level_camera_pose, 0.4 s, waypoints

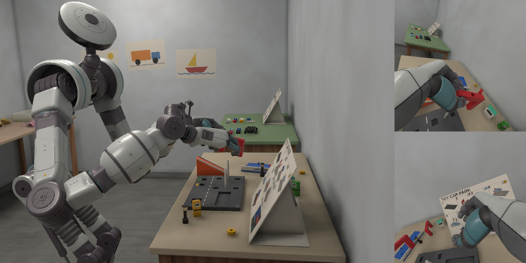R 87 349 1405, 34 58 74, 91 -1 -41, 50, tips 22 23 153, 30 93 154, 6 93 154. L 104 380 1753, 75 58 -31, -39 0 -92, 15, tips 21 -39 153, 31 -73 155, 5 -75 154. Base. Camera 601, -1 20 98, 100 4 0
R522587601534558574591499459050t500500500i500500500m500500500 L526595688575558469461500408015t500500500i500500500m500500500 B500500500

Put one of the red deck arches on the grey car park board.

Ri500500501 L520606691580558486483500401000t504478493i499514495m500507497
